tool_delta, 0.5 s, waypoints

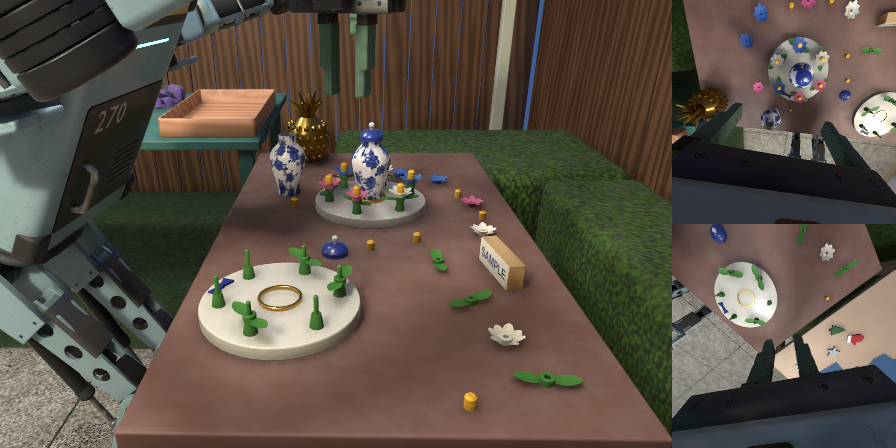R 12 103 612, 0 100 -1, 88 -1 -47, 27. L 45 84 1198, 0 100 0, -13 0 -99, 110. Base. Camera 461, 0 40 92, 100 1 0

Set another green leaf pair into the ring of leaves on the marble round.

R499501500500501498500 L500501499500500500500 B554428420
